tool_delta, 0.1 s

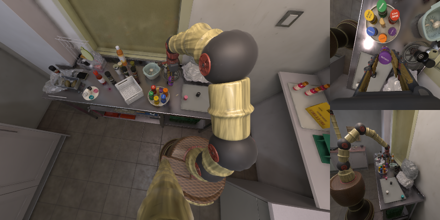R 48 693 522, 1 100 -1, -29 1 96, 40. Base. Camera 927, 0 93 36, 100 0 0

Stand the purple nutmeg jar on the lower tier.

R545529506499501507494
